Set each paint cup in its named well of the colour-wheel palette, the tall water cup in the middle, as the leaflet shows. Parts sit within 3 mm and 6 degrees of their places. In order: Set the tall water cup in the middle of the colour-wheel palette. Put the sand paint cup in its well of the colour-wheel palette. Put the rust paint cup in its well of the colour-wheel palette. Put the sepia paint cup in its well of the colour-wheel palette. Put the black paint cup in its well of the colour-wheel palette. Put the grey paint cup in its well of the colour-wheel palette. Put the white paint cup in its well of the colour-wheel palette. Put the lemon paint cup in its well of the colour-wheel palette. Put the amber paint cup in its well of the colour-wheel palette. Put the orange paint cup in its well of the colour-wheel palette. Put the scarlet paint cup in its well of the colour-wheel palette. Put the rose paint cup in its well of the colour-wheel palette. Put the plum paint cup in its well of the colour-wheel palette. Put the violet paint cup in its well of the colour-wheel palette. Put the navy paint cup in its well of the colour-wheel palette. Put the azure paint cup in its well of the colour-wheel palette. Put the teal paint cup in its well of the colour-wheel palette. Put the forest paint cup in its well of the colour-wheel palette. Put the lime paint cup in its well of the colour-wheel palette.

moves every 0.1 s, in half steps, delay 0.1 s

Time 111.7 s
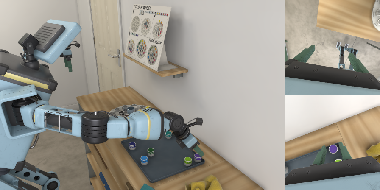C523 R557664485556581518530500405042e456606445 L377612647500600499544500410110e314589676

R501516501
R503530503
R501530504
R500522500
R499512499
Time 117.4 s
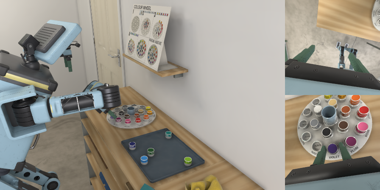C523 R452669586551581528548500412042e461603506 L377612647500600499544500410110e314589676

R500458500
R506444483500502500500
R520446451e509462448
R532460426500504500500e512464420
R537478413500504500500
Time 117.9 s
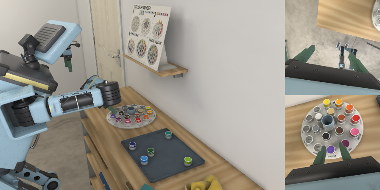C523 R454659581552581528547500412042e463597500 L377612647500600499544499410110e315589676

R538494409500504500500
R540504408500504500500
R541502406500504500500e495500395
R540504405499504501500e483498395
R540502408500506500500e478504397
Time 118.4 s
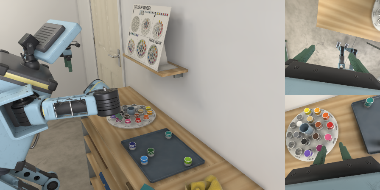C523 R465656556553581526544501410042e464595471 L377612647500600499544499410110e314589676

R540502408499506499500e472512397
R540504408e462512396
R540506405499504501500e454514395
R540506408500504500500e446518405
R538512406500504500500e442520409
